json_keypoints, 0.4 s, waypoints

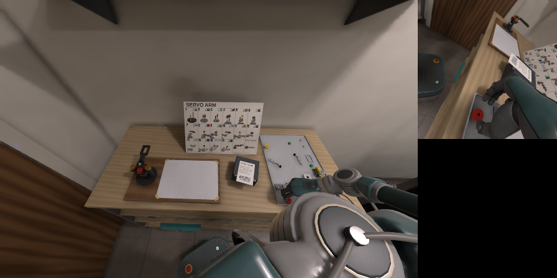R 109 -460 54, -1 0 -100, 66 75 0, 36, tips 15 21 124, 23 72 125, 6 72 126, -9 40 66, -21 39 60. Base. Head -29 50. Camera 116 -44 701, 56 -31 -77, -49 -87 0
{"arm": {"points": [109.5, -460.4, 174.3, 90.4, -481.2, 54.3, 127.4, -438.9, 54.3], "thumb": [14.5, 21.0, 124.4], "index": [23.4, 72.3, 125.5], "middle": [6.5, 72.2, 125.7], "ring": [-9.5, 40.2, 66.1], "little": [-21.2, 39.2, 59.7]}, "base": [0.0, 0.0, 0.000], "head": [-0.507, 0.871]}

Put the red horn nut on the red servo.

{"arm": {"points": [109.3, -463.0, 145.3, 90.9, -484.1, 25.2, 128.4, -442.0, 25.3], "thumb": [14.7, 20.9, 124.4], "index": [23.4, 72.4, 125.4], "middle": [6.5, 72.3, 125.7], "little": [-21.1, 39.2, 59.8]}, "head": [-0.506, 0.872]}
